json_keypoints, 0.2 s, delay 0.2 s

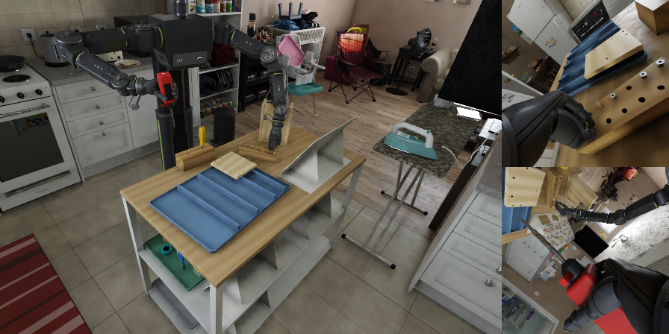R 515 -301 1236, 99 17 -1, -17 99 0, 30, tips 12 -1 106, 22 45 100, 4 38 100, -12 39 99, -24 48 90. L 562 213 861, 0 0 -100, -60 80 0, 1, tips 12 -30 104, 20 -44 105, 5 -42 104, -8 -34 51, -18 -33 46. Base. Camera 1462 -765 1646, -60 56 -57, 64 76 7
{"right": {"points": [396.8, -321.2, 1237.5, 519.3, -325.5, 1235.7, 510.8, -276.0, 1235.8], "thumb": [12.2, -1.3, 105.7], "index": [21.9, 45.3, 100.0], "middle": [3.8, 37.9, 99.7], "ring": [-12.0, 39.5, 98.6], "little": [-24.2, 48.2, 89.6]}, "left": {"points": [561.8, 213.3, 981.3, 555.9, 221.1, 861.3, 568.3, 204.6, 861.4], "thumb": [12.3, -29.8, 104.0], "index": [19.5, -43.8, 104.8], "middle": [4.7, -42.3, 104.0], "ring": [-8.4, -34.0, 51.0], "little": [-17.9, -33.3, 46.0]}, "base": [0.0, 0.0, 0.000]}

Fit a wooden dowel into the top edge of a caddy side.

{"right": {"points": [396.3, -320.7, 1238.3, 517.5, -317.7, 1236.3, 511.5, -282.9, 1236.3], "thumb": [9.7, 22.8, 107.8], "index": [16.3, 31.6, 92.8], "middle": [4.6, 31.4, 94.8], "ring": [-8.5, 31.6, 93.2], "little": [-20.3, 41.5, 86.5]}, "left": {"points": [561.7, 213.1, 1002.1, 556.1, 220.5, 882.0, 568.1, 204.5, 882.1], "thumb": [12.3, -30.8, 103.9], "index": [19.6, -42.6, 104.9], "middle": [4.6, -42.1, 104.4], "ring": [-8.4, -34.9, 50.7], "little": [-17.6, -34.1, 45.9]}, "base": [0.0, -0.2, 0.000]}
